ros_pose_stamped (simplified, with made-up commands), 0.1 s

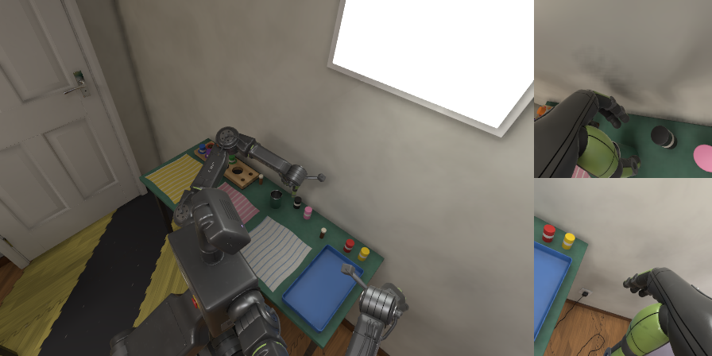R 338 -372 254, 0 0 -100, 100 0 0, 96, tips 15 -12 123, 21 106 124, 4 106 125, -13 107 122, -28 104 102. L 489 183 124, 0 0 -100, -56 -83 0, 47, tips 15 -16 124, 23 -78 126, 6 -78 125, -10 -40 66, -21 -39 60. Base. Camera -120 -431 1076, 42 55 -72, 83 -56 5
right_pose: {position: {x: 0.3384, y: -0.3720, z: 0.2541}, orientation: {x: -0.707, y: -0.707, z: 0.000, w: 0.001}}
right_gripper: {position: 0.0960}
right_thumb: {thumb_x: 0.0149, thumb_y: -0.0120, thumb_z: 0.1231}
right_index: {index_x: 0.0211, index_y: 0.1056, index_z: 0.1242}
right_middle: {middle_x: 0.0039, middle_y: 0.1063, middle_z: 0.1253}
right_ring: {ring_x: -0.0126, ring_y: 0.1067, ring_z: 0.1216}
right_little: {little_x: -0.0282, little_y: 0.1043, little_z: 0.1022}
left_pose: {position: {x: 0.4892, y: 0.1828, z: 0.1236}, orientation: {x: 0.955, y: -0.296, z: -0.001, w: 0.002}}
left_gripper: {position: 0.0473}
left_thumb: {thumb_x: 0.0148, thumb_y: -0.0157, thumb_z: 0.1240}
left_index: {index_x: 0.0233, index_y: -0.0780, index_z: 0.1257}
left_middle: {middle_x: 0.0060, middle_y: -0.0780, middle_z: 0.1253}
left_ring: {ring_x: -0.0099, ring_y: -0.0401, ring_z: 0.0660}
left_little: {little_x: -0.0215, little_y: -0.0393, little_z: 0.0597}
base: {forward: 0.0000, left: 0.0000, turn_left: 0.000}

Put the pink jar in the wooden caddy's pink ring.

right_pose: {position: {x: 0.3384, y: -0.3720, z: 0.2543}, orientation: {x: -0.707, y: -0.707, z: 0.000, w: 0.001}}
left_pose: {position: {x: 0.5053, y: 0.1364, z: 0.1237}, orientation: {x: 0.954, y: -0.300, z: -0.002, w: 0.001}}
left_thumb: {thumb_x: 0.0148, thumb_y: -0.0151, thumb_z: 0.1240}
left_index: {index_x: 0.0233, index_y: -0.0778, index_z: 0.1257}
left_middle: {middle_x: 0.0059, middle_y: -0.0787, middle_z: 0.1252}
left_ring: {ring_x: -0.0100, ring_y: -0.0401, ring_z: 0.0661}
left_little: {little_x: -0.0210, little_y: -0.0393, little_z: 0.0590}
base: {forward: 0.0000, left: -0.0003, turn_left: 0.000}
